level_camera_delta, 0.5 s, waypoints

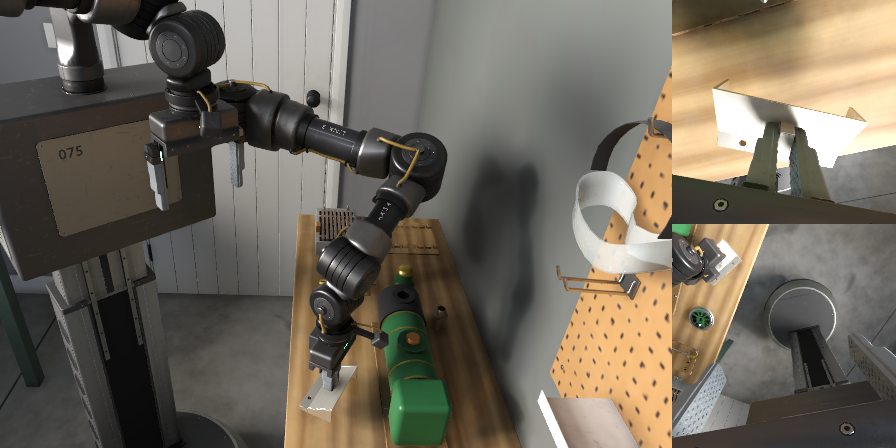R -177 381 681, 0 100 0, -76 0 -65, 110. L 37 803 700, 0 100 0, -43 0 -90, 12. Base. Camera 875, 3 53 84, 100 -6 0

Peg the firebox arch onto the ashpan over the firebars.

R499500501500500500500 L499437500500500501489 B500500500
